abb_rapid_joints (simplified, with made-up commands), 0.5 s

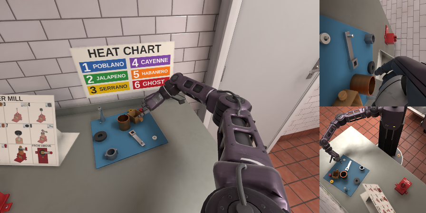R joints 69 69 -70 59 135 -69 -133, 545 -409 108, 64 7 -77, -11 99 0, 61, tips 13 -11 103, 13 89 104, 5 37 62, -9 33 56, -18 32 50. Torso joints 668. Base. Head -45 37. Camera 112 -65 543, 57 -56 -60, -71 -71 0
MoveAbsJ [68.5,68.7,-70.4,59.4,134.5,-68.6,-132.8], v10, fine, tool0;
g_MoveTo 60.7;
Set_thumb [12.7,-10.6,103.2];
Set_index [13.1,88.8,103.9];
Set_middle [5.2,36.6,62.5];
Set_ring [-8.6,33.2,56.0];
Set_little [-18.1,32.4,50.2];
Set_torso [667.6];
Set_base [0.0,0.0,0.0];
Set_head [-44.9,36.8];

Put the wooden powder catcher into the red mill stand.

MoveAbsJ [70.2,68.7,-71.5,62.4,131.1,-64.7,-125.0], v30, fine, tool0;
g_MoveTo 52.2;
Set_thumb [12.8,-7.1,104.6];
Set_index [13.2,85.3,105.3];
Set_middle [5.2,36.6,61.4];
Set_ring [-8.6,34.2,55.0];
Set_little [-18.1,33.4,50.2];
Set_head [-44.8,36.8];
